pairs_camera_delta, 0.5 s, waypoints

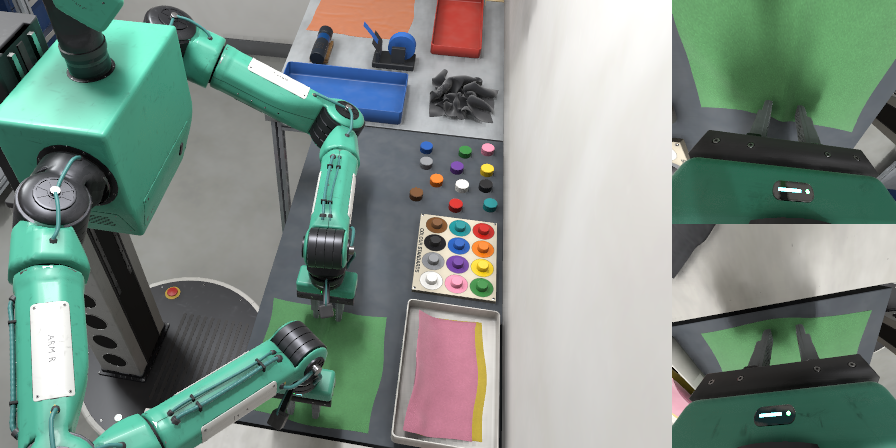R -59 337 1142, 0 66 75, -98 -13 12, 35. L -17 181 1279, 0 66 75, -98 -13 12, 35. Base. Camera 1092, 0 -66 -75

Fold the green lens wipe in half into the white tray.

R: position x=+0 y=+2 z=+1 rotation rx=+0.1 ry=+0.1 rz=-0.1 grip=-5 | L: position x=+0 y=+2 z=+2 rotation rx=+0.1 ry=+0.3 rz=-0.3 grip=-5 | base forward=+0 left=+0 turn_left=+0.0
